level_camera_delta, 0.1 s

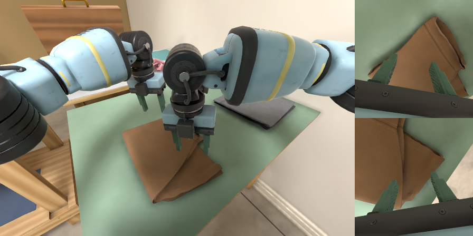R 39 289 234, 13 99 -4, 95 -14 -27, 62. L -86 288 413, 13 99 1, 95 -13 -27, 62. Base. Head -9 39. Camera 384, 0 63 78, 100 0 0

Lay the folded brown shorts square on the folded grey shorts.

R493501495501518501500 L493500496501518501500 B500500500 E500500
